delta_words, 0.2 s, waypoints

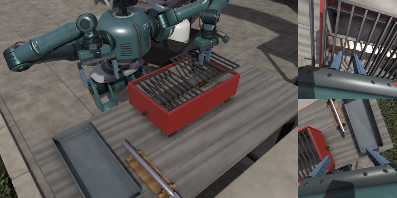R -184 538 791, 15 95 -27, -88 1 -47, 110. L 246 607 1041, -1 100 0, -79 0 -61, 33. Base. Camera 799, -1 62 78, 100 2 0

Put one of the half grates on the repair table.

R right 0 L right 35 up 7 away 35 tipaway 0 close 32 B500500500
